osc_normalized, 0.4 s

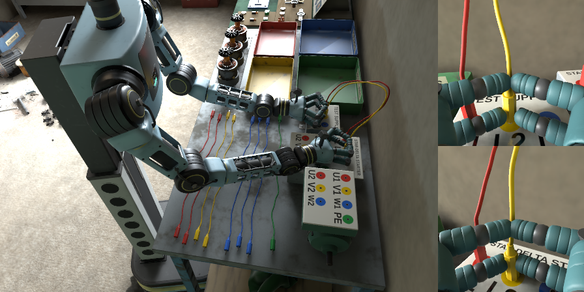R 671 -91 99, 98 22 0, 22 -97 -5, 0, tips 19 -5 108, 19 5 108, -19 11 107, -19 -10 107. L 646 62 94, 96 -26 -1, -26 -96 -8, 0, tips 19 7 109, 19 -7 109, -19 -12 108, -19 11 107. Base. Camera 284 -753 894, -2 66 -75, 99 -7 -9

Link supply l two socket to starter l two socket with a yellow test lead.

[0.000, 0.000, 0.000, 0.000, 0.000, 0.000, 1.00, 0.000, 0.000, 0.000, 0.000, 0.000, 0.000, 0.000, 0.000, 0.000, 0.000, 0.000, 0.000, 0.001, 0.002, 0.002, 0.000, 0.000, 0.000, 0.69, 0.000, 0.027, -0.001, 0.000, -0.025, 0.005, 0.000, -0.024, 0.004, 0.000, 0.012, 0.000, 0.000, 0.000, 0.000]
